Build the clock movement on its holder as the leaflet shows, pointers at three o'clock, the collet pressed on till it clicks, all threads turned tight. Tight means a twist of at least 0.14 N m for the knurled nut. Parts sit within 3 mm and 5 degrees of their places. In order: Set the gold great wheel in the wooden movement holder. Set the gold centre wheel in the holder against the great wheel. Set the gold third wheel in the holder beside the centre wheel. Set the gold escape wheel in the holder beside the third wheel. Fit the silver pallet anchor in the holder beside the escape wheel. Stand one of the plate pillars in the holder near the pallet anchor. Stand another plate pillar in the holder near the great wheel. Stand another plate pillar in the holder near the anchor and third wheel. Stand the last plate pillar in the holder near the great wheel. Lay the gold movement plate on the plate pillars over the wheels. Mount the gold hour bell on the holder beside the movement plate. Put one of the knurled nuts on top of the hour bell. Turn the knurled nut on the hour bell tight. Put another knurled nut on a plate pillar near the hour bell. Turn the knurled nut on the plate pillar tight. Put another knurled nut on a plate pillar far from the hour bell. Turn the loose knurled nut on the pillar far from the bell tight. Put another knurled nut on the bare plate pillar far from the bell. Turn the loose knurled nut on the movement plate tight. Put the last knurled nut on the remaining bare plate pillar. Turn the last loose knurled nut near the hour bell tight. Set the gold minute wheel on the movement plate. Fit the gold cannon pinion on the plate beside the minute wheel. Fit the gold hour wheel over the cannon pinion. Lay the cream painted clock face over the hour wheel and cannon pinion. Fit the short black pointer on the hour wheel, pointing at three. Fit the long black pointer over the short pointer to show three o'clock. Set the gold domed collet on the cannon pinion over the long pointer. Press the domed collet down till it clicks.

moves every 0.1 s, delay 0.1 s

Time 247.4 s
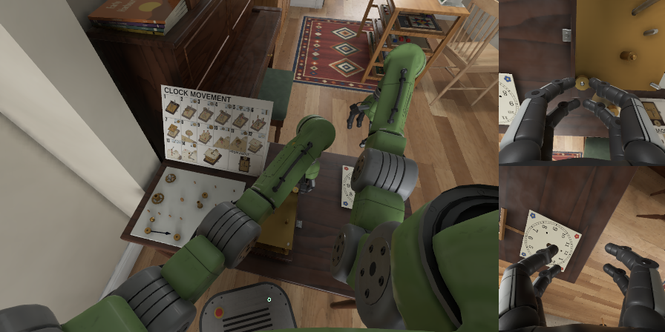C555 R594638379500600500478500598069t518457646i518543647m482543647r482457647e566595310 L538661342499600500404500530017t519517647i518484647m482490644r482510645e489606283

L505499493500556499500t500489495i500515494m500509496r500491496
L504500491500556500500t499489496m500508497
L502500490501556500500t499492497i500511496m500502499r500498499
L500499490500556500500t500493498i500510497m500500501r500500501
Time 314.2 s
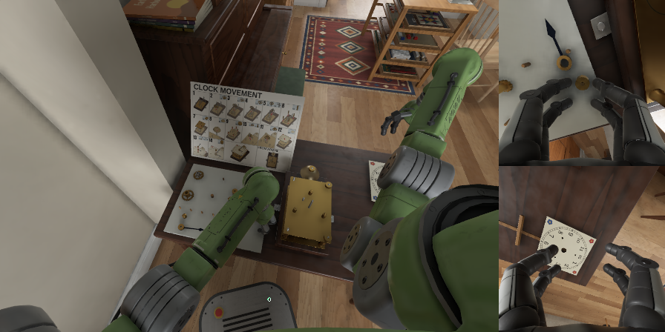C555 R620637370500600500478500598069t518457646i518543647m482543647r482457647e578592307 L505682318500600500580500440029t518523647i518477647m482478647r482523647e462610255

Lt500497500i500503500m500503500r500497500
Lt500494500i500505500m500505500r500495500
L500499499r500495500
Lt500496500i500505500m500505500r500495500
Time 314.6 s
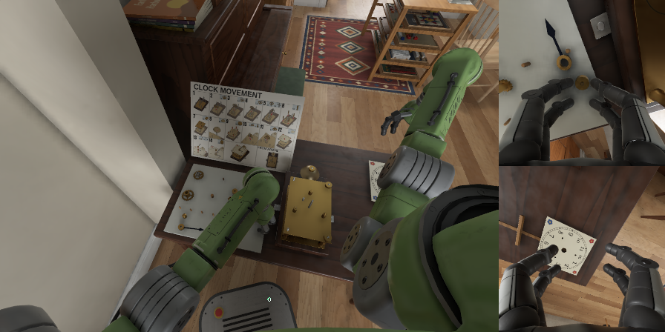C555 R620637370500600500478500598069t518457646i518543647m482543647r482457647e578592308 L505682318500600500580500440022t518518647i518481647m482481647r482519647e462610255

Lt500491497i500512496m500512496r500488496
L499499499t500482492i500525489m500524489r500476489
L499498499t500479490i500528486m500525487r500474486
L499491499t500485493i500522490m500511494r500488494
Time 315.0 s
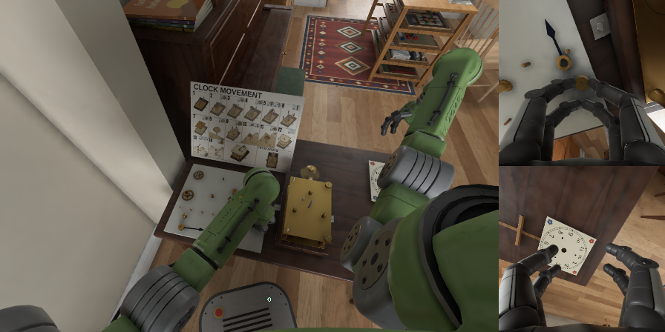C555 R620637370500600500478500598069t518457646i518543647m482543647r482457647e578592308 L506682318500600500580500440015t518515646i518484646m482494642r482506642e462610255

L499483499t500490495i500516493m500505498r500495498
L499478499t500492497i500512495m500501500r500499500
L500476498500502500500t500494498i500510497m500499501r500501501
L504476494500511500500
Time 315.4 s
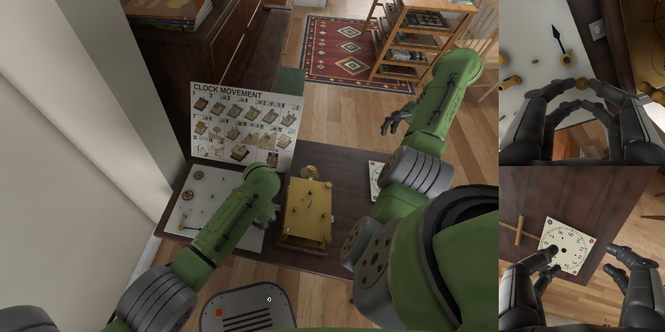C555 R620637370500600500478500598069t518457646i518543647m482543647r482457647e578592308 L505674318500600500580500440016t518516646i518484646m482493643r482506643e461608254

L509477489500522500500i500509497
L511477487500530500500t500494498i500508497m500499500r500501500
L512476488499533500500t500495498i500507497m500498500r500502500
L513475489499535500500i500506498m500497501r500503501
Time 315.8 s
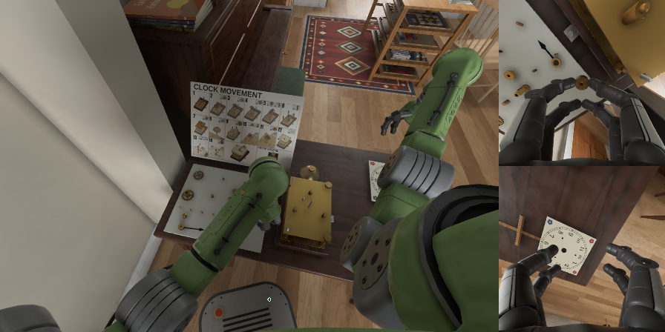C555 R620637370500600500478500598069t518457646i518543647m482543647r482457647e578592308 L509664314500600501555500416017t518516646i518484646m482492643r482508644e461608253

L514475489500536500500i500507498m500498501r500501501
L515478487500536500500t500492497i500511496m500503499r500496499
L515480487499534500500t500491496i500514494m500507497r500493497
L513484489499528500500t500490496i500515494
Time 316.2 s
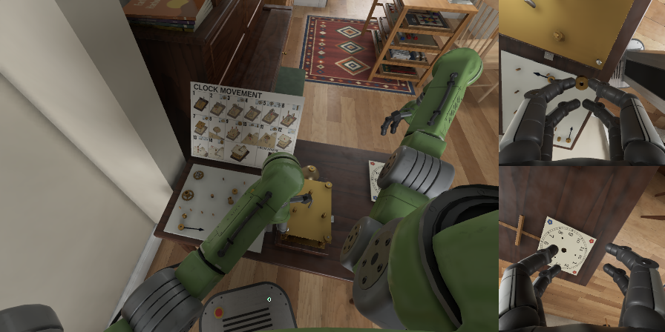C555 R620637370500600500478500598069t518457646i518543647m482543647r482457647e578592308 L516655309500600500504500400016t518516646i518483646m482492643r482507644e464607253

L510491492500521500500t500491497i500513496m500504499
L505502495500512500500m500503499r500497499
L501510498r500498499
L499508499t500493498i500511496m500501500r500499500
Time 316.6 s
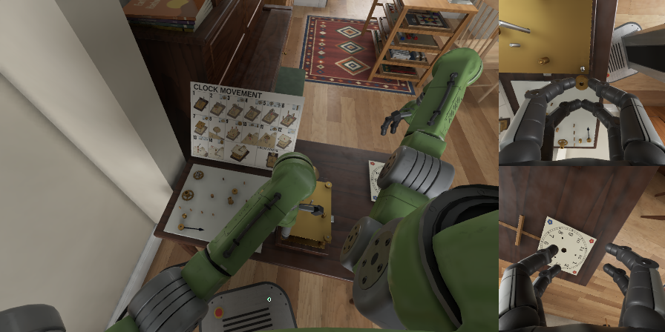C555 R620637370500600500478500598069t518457646i518543647m482543647r482457647e578592308 L520653306500600500478500403016t518515646i518484646m482493643r482506643e466606253

Lt500494498i500508497m500498501r500502501
Lt500496499i500506498m500497502r500503502
Li500505499m500496502r500504502
L501500498t500497499i500503499m500495501r500505501
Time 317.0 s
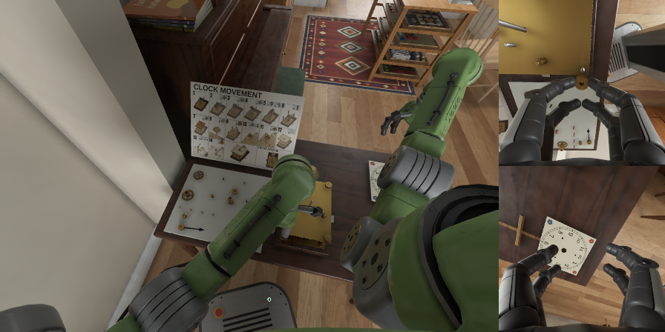C555 R620637370500600500478500598069t518457646i518543647m482543647r482457647e578592308 L520654306500600500478500402017t518516647i518483646m482491644r482509645e466607253

L506500497t500498499m500496501r500504501
L511499496i500503499m500497501r500503501
L508500497
L502502498t500495499i500507498m500502499r500498499
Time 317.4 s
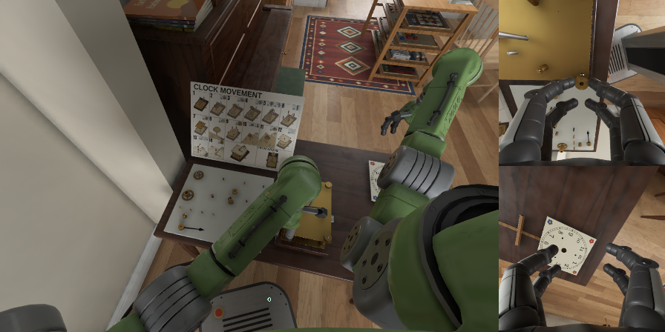C555 R620637370500600500478500598069t518457646i518543647m482543647r482457647e578592308 L523654306500600500478500402018t518516647i518483647m482487646r482513646e468607254

L499502498t500494498i500508497m500504498r500496498
L499502498
L499502499t500496499i500507498m500501500r500499500
L500502499i500505499m500499501r500501501
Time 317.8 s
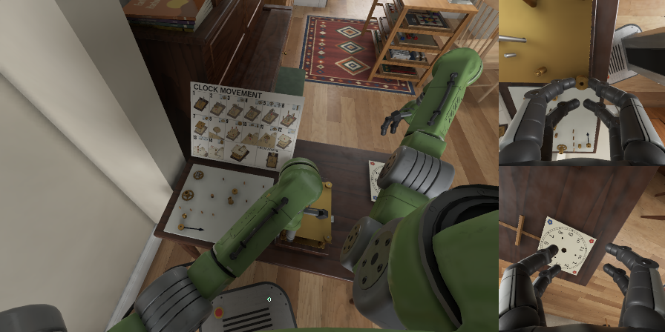C555 R620637370500600500478500598069t518457646i518543647m482543647r482457647e578592308 L523656305500600500478500402017t518516647i518483646m482490644r482510644e468608253

L500502499t500497499m500498501r500502501
L499503499i500504499m500498501r500502501
Lt500498499m500498501r500502501
Li500503499m500498501r500502501
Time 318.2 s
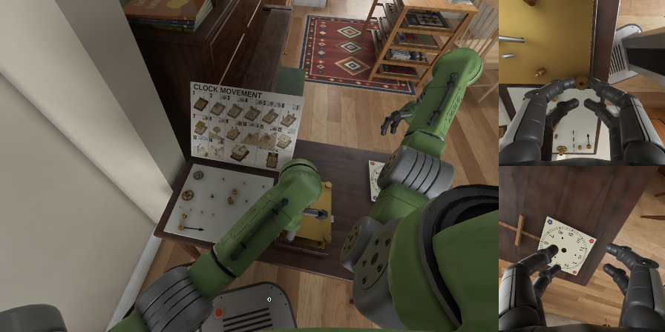C555 R620637370500600500478500598069t518457646i518543647m482543647r482457647e578592308 L523657306500600500478500402017t518516647i518483647m482488645r482512646e468608253

Lr500502500
Lm500498500
hold
L500502499
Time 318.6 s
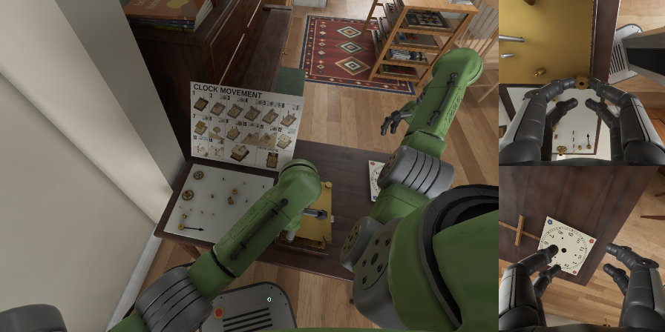C555 R620637370500600500478500598069t518457646i518543647m482543647r482457647e578592308 L523657306500600500478500402018t518516647i518483647m482486646r482514646e468608253

L500505499t500496499i500505498m500502499r500498499
L499505499t500494498i500508497m500505498r500496498
L499504499500504500500i500509497m500506498r500495498
L501502502500524500500r500496499
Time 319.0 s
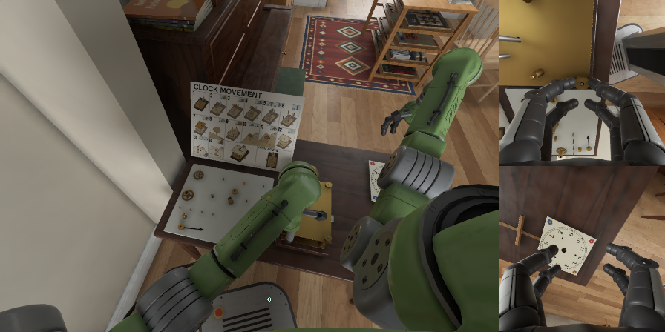C555 R620637370500600500478500598069t518457646i518543647m482543647r482457647e578592308 L523659306500600500478500403017t518516647i518484646m482488645r482511644e468609253

L503501505500546500500i500508498m500502500
L504501506500557500500i500507498m500500501r500500501
L506501505501559500500t500496499i500505499m500498501r500502501
L507501504501559500500t500497499i500504499m500497501r500503501
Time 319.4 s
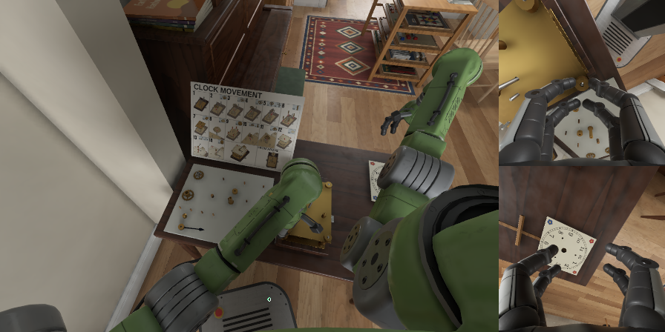C555 R620637370500600500478500598069t518457646i518543647m482543647r482457647e578592308 L525659308500600500422500438016t519516647i518484646m482491645r482509644e470612256

L508500502500559500500i500503499m500496501r500503501
L508500500500559500500t500497499i500502499r500503501
L508500498500559500500
L508500496500559500500i500502500m500498501r500502501
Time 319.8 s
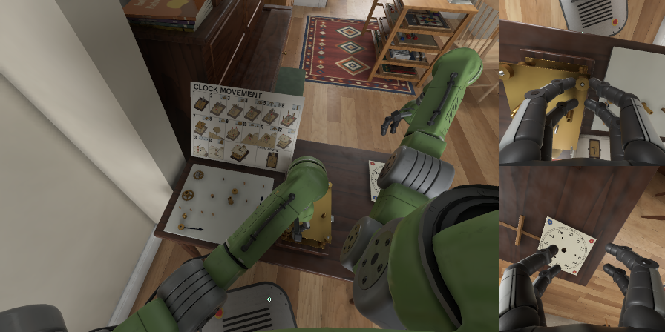C555 R620637370500600500478500598069t518457646i518543647m482543647r482457647e578592308 L528659309500600500402500521017t519517647i518483646m482487646r482512645e473615258

L507500494500559499500i500503499m500501500r500499500
L506499492501558499500t499495498i500505498m500502499
L504499491501558500500t499496499i501505499e502502498
L503499491500558500500i501503499m500499500r500500499
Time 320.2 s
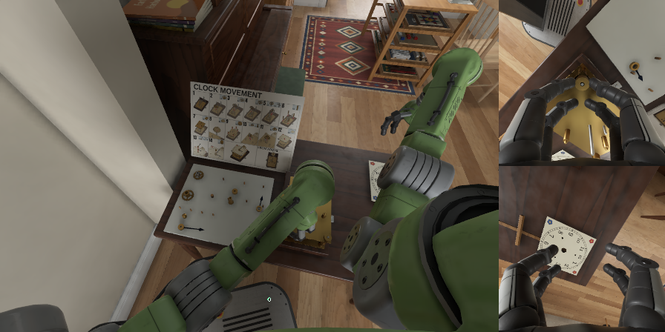C555 R620637370500600500478500598069t518457646i518543647m482543647r482457647e578592308 L531659307500600500453500588017t518517647i518484646m482488645r482512646e475618258

L501499490500559500500m500499500r500501500
L499500490500559500500t500497499
L497500490500559500500m500499500
L495499491500558500500
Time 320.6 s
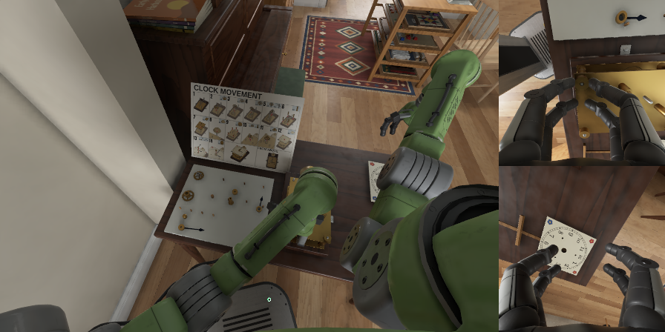C555 R620638370500600500478500598069t518457646i518543647m482543647r482457647e578592307 L532660303500600500539500592018t518516647i518483646m482487645r482513646e475621257

L493500492500558500500i501505499m500501500
L492500494500558500500t500496499i501506499r500499500
L491499496500559500500r500498499
L491500498500559500500r500499500
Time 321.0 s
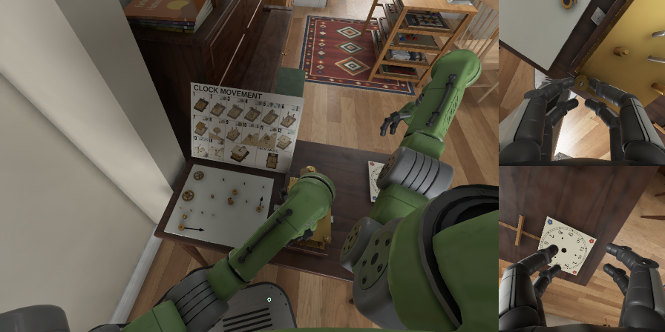C555 R620638370500600500478500598069t518457646i518543647m482543647r482457647e578592308 L529660300500600500596500529017t518516647i518482647m482488645r482512646e473625255

L491500499500554500500t500497499i500505498
L494500500500534500500t500498499m500499500r500502500
L498500500500513500500i501504498r500502500
L500499499t500498499i501503499m500498500
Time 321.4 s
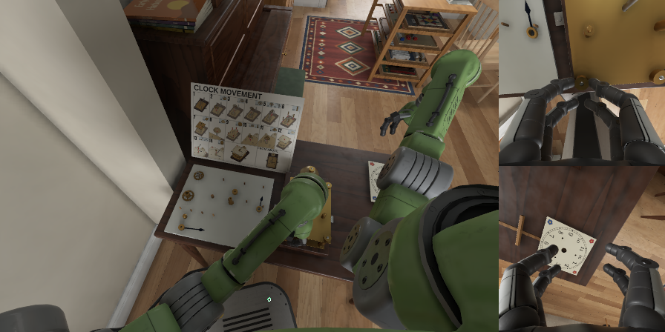C555 R620638370500600500478500598069t518457646i518543647m482543647r482457647e578592308 L526660300500600500595500467018t518516647i518482647m482488645r482512645e471626254

hold
Lt500495498i501509497m500503499r500496499
Lt500496499i500508498m500504499
L499499499t500499500i500503500m500501500r500499500
L499498500t500501500i500499500m500497500r500503500
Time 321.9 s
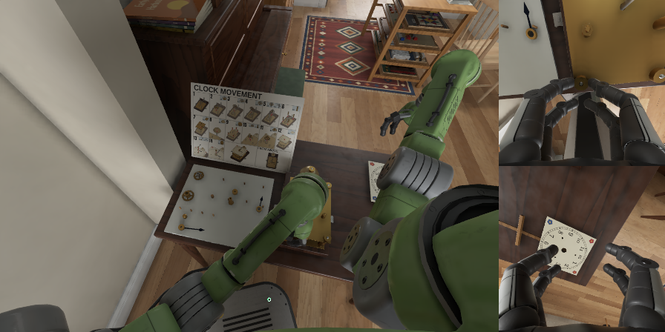C555 R620638370500600500478500598069t518457646i518543647m482543647r482457647e578592308 L526660300500600500594500467017t518515647i518482647m482489645r482511645e471626254

Lt500502500i500498500m500496501r500505501
L500499499500496500500t500502500i500497500m500496501r500505501
L503499498500476500500t500503500i500497500m500496501r500504501
L506499498500456500500t500505500i500496500m500495501r500505501
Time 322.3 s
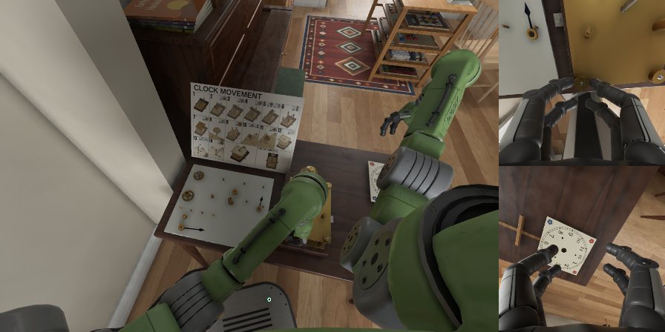C555 R620638370500600500478500598069t518457646i518543647m482543647r482457647e578592308 L526660301500600500595500469022t518518647i518480647m482486645r482515645e471625254

L507500499500446500500i500499500m500495501r500505501
L507500501500444500500m500496501
L507499503500443500500m500497500r500503500
L506499504500444500500m500498500
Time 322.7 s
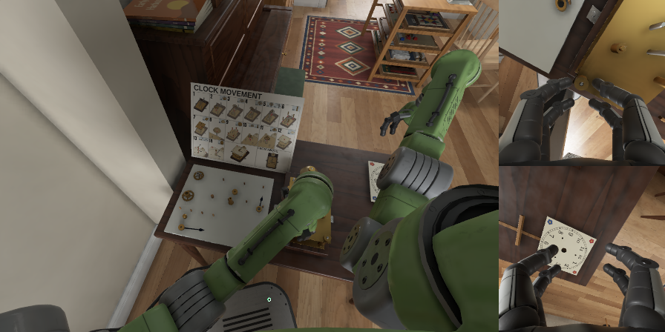C555 R620638370500600500478500598069t518457646i518543647m482543647r482457647e578592308 L529660301500600500591500541029t518522647i518478647m482480646r482520647e472621255

L505499505501444500500
L503499506501444500500
L501499507500444500500
L499500507500443499500
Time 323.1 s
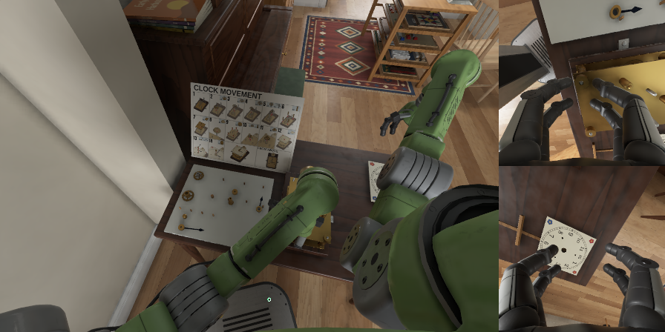C555 R620638370500600500478500598069t518457646i518543647m482543647r482457647e578592307 L532660303499600500530500595029t518522647i518478647m482479646r482522646e474615256

L498499507501444499500
L496499507500444500500
L494499506500444500500
L493499505500444500500
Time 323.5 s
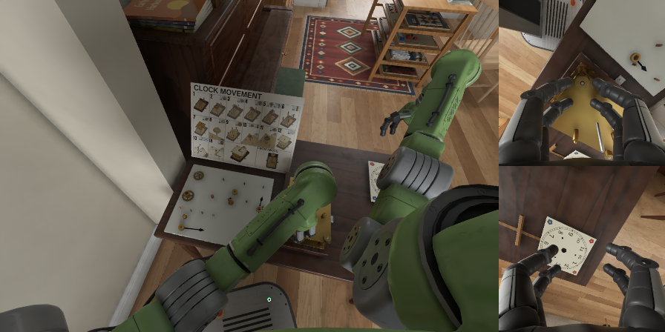C555 R620638370500600500478500598069t518457646i518543647m482543647r482457647e578592308 L531660307500600500448500585029t518522647i518478647m482478646r482522646e474610257

L492500503500444500500e497495501
L492499502500443500500e497500500
L491499500500443500500e496503499
L490499498500444500500e495504497
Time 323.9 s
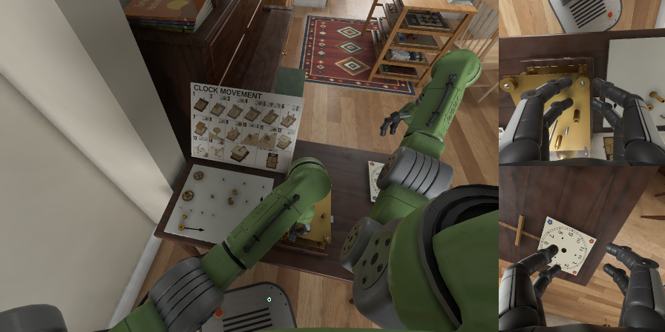C555 R620637370500600500478500598069t518457646i518543647m482543647r482457647e578592307 L528660309500600500402500518029t518522647i518478647m482478646r482522646e472608257

Re501499501 L491500496500444500500e495506497
L492500495500444500500
L493499493500444500500
L494499492500443500500
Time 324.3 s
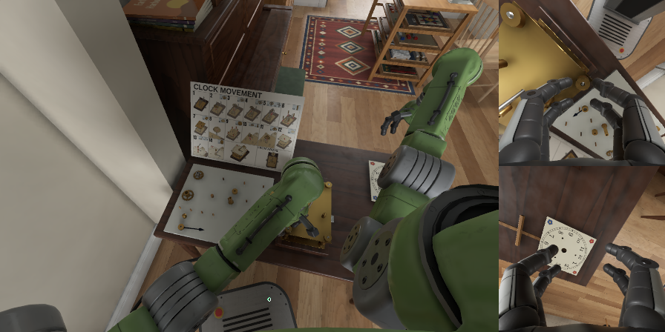C555 R620637370500600500478500598069t518457646i518543647m482543647r482457647e578591307 L525659308500600500421500438029t518522647i518478647m482478646r482522646e469608255

L496500491500443500500
L497500491500444500500
L499499490500444500500
L501499491500447500500
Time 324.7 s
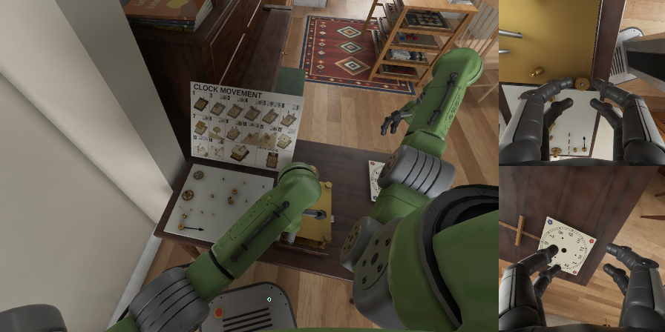C555 R620637370500600500478500598069t518457646i518543647m482543647r482457647e578591308 L523659305500600500494500400029t518522647i518478647m482478646r482522646e467606252

L501499494500467500500
L500499497500488500500
hold
L499500499
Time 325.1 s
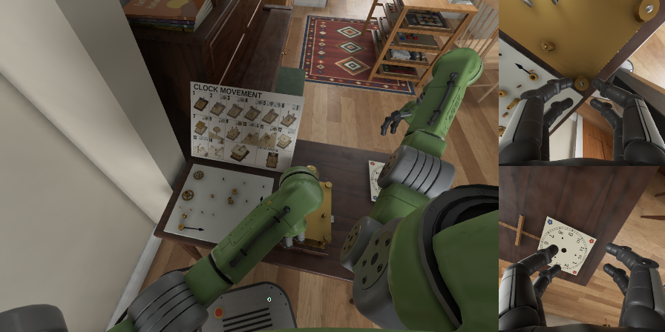C555 R620637370500600500478500598069t518457646i518543647m482543647r482457647e578591308 L524659303500600500544500410029t518522647i518478647m482478646r482522646e466606251

Lt500496499i500504499m500502500r500498500
L498500499t500494499i500506499m500505500r500496500
L498501499t500495500i500505500r500496500
Lt500496500i500504500m500505500r500496500
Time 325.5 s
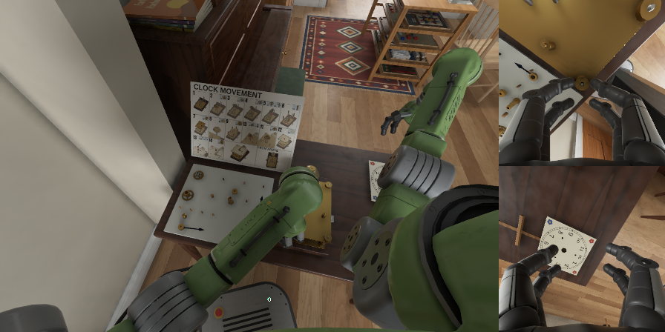C555 R620637370500600500478500598069t518457646i518543647m482543647r482457647e578591308 L523659303500600500543500410020t518518646i518482646m482481646r482519646e466606251

L499500500500504500500t500495498i500509497m500509497r500491497
L498500503500523500500t500482491i500527486m500526487r500474487
L498500506500544500500t500471484i500540475m500537476r500463476
L499499507500554500500t500473485i500537477m500527482r500473482
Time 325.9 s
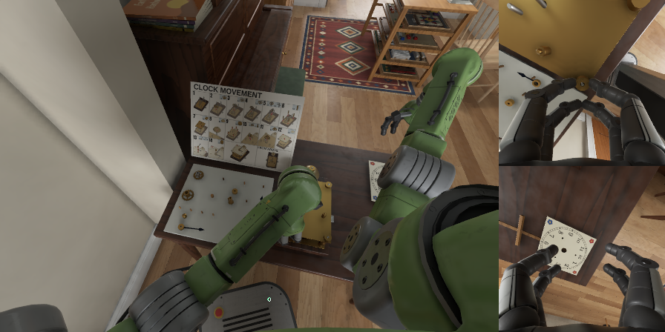C555 R620637370500600500478500598069t518457646i518543647m482543647r482457647e578591308 L523660304500600500521500402015t518516646i518485645m482495641r482506641e466607252

L500499507500556500500t500473486i500536479m500524485r500475486
L502499507500557500500t500475487i500535480m500523486r500477487
L504499506500557500500t500476488i500534481m500522487
L505499505500556500500t500477489i500533482m500521488r500479488
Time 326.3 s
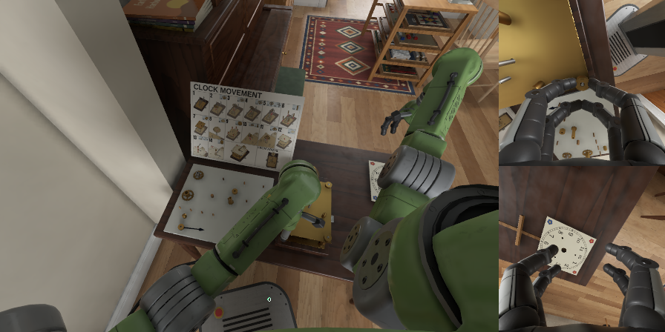C555 R620637370500600500478500598069t518457646i518543647m482543647r482457647e578591308 L524660307500600499441499419014t519515645i518485645m482495641r482505642e468610254

L506499504500556499500t500478489i500531483m500520489r500481489
L507499502500556499500t500479490i500530485m500519490r500482490
L507499500501556500500t500480491i500529486m500518491r500483491
L508499498501557500500i500528486m500517491
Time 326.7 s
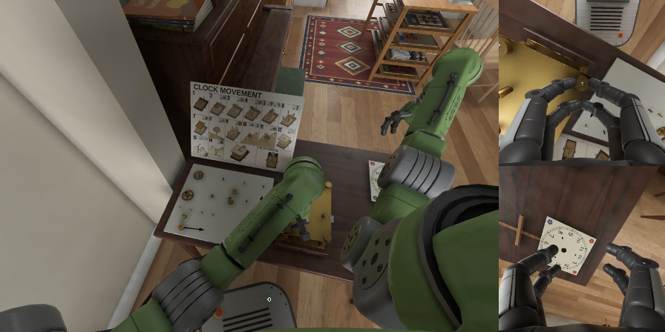C555 R620637370500600500478500598069t518457646i518543647m482543647r482457647e578591307 L527660309500600500401500490014t519515645i518485646m482495642r482505642e471613257

L508499497500557500500t500481492i500528486m500516491r500484492
L507499495500556500500t500482492i500526487m500515492r500485492
L505499493500556500500t500483492i500525488m500513493r500487493
L504499492500556500500t500485494i500523490m500511495r500489495
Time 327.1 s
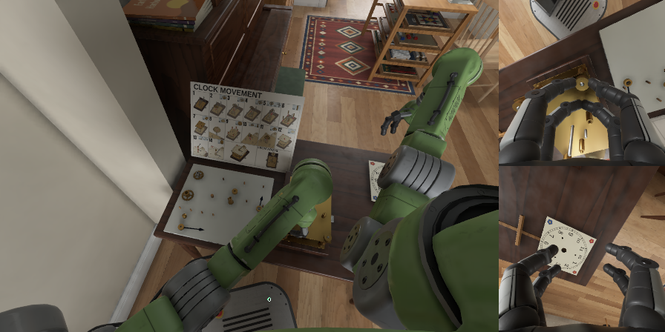C555 R620637370500600500478500598069t518457646i518543647m482543647r482457647e578591307 L530659308500600500426500568015t519515646i518485646m482495642r482506642e474617258

L503499492500556500500t500486494i500521491m500510495r500490495e501502498
L501499491500557500500i500520492m500509496r500491496e500500497
L499500490500556500500t499488495i500519492m500507496r500493496e499500496
L498500491500556500500t499489496i500518493m500506497r500494497
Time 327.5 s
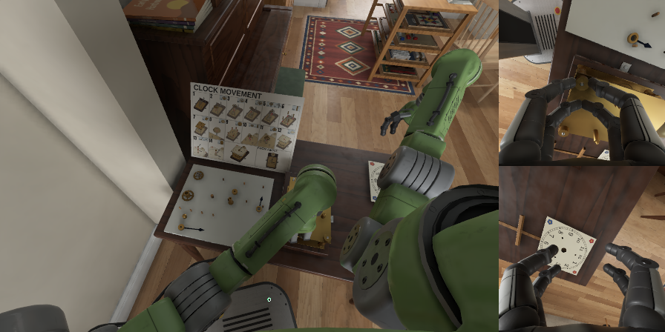C555 R620637370500600500478500598069t518457646i518543647m482543647r482457647e578591308 L532660305500600500502500600015t519515646i518484646m482495643r482506642e475619257

L496499491500556500500i500517494r500495498
L494499492500556500500m500505498
L493500493500556500500t500489496i500516494
L492500495500556500500t500490496i500514494m500503498r500496498
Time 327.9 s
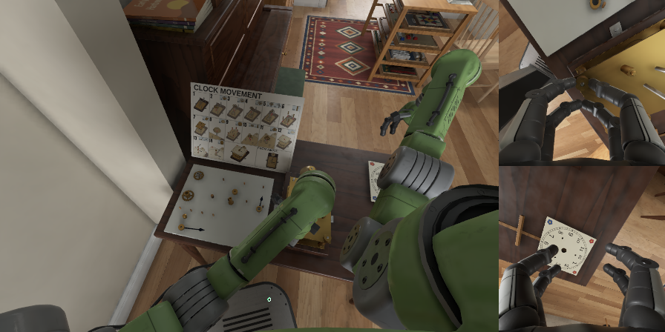C555 R620637370500600500478500598069t518457646i518543647m482543647r482457647e578592308 L530660301500600500575500566015t518516646i518484646m482494643r482507643e473622255

L491500496500557500500t500492497i500513495m500502499r500498499
L491500498500557500500i500511496m500501500r500499500
L491500499500552500500t500493497m500501500
L494499499500532500500
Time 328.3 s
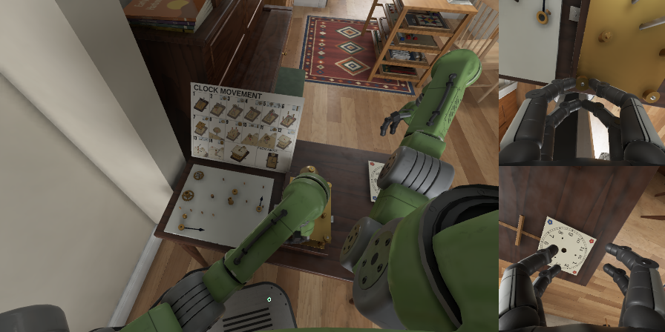C555 R620637370500600500478500598069t518457646i518543647m482543647r482457647e578592308 L527660300501600500599499487016t518516646i518484646m482493643r482507643e471626254

L498499499500512501500
Lt500490496i500512495m500503498r500497498
Li500513495m500504498r500496498
Lt500489496i500515494m500505498r500495498
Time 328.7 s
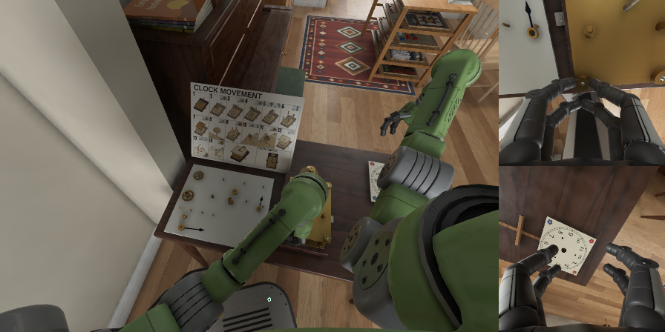C555 R620637370500600500478500598069t518457646i518543647m482543647r482457647e578592307 L526660300500600500595500469016t518516646i518484646m482494643r482507643e471625254

Lt500488495i500517493m500506497r500494497
Lt500494498i500509497m500503499r500497499
L500498499t500501500i500500501m500499500r500501500
Li500499500
Lt500502500i500499500m500498500r500502500
L501499498500487499500t500502500i500499499m500498500r500502500
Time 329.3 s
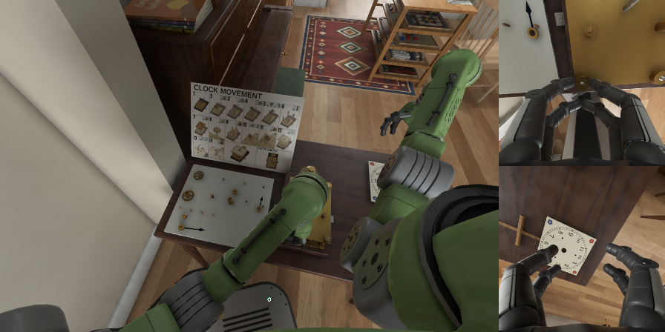C555 R620637370500600500478500598069t518457646i518543647m482543647r482457647e578592307 L526660300500600500595500469019t518517646i518482647m482493643r482508643e471625254

L505499498500465499500t500503500i500498499m500497500r500503500
L507499499500449500500i500496499m500496500r500504500
L508499500500444500500i500497500
L507499502500444500500t500501500m500494501r500505501
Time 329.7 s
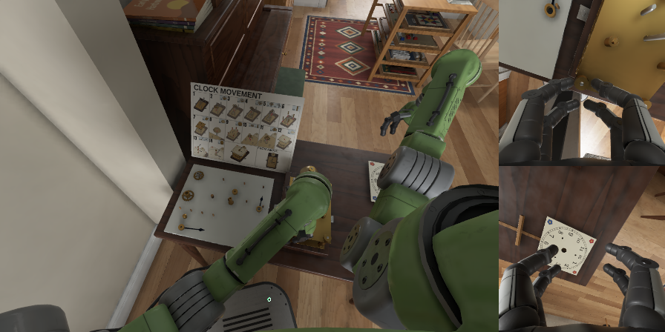C555 R620637370500600500478500598069t518457646i518543647m482543647r482457647e578592307 L529660300500600500597500524025t518520646i518480646m482489643r482511643e472623254

L506499504500444500500m500493502r500507502
L505499505500444500500t500501500m500493503r500507503
L504499506501444500500m500494502r500506502
L502499507501444500500
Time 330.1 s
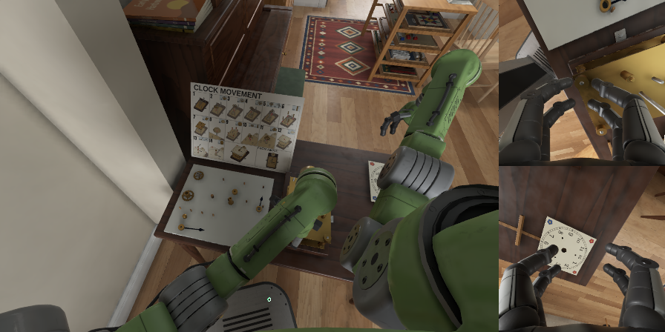C555 R620637370500600500478500598069t518457646i518543647m482543647r482457647e578592307 L531660303500600499547501588027t518521646i518479646m482482645r482518645e473617255

L500499507500444499500m500497501r500503501
L498499507500444499500
L497500507500444500500
L495500506500443500500
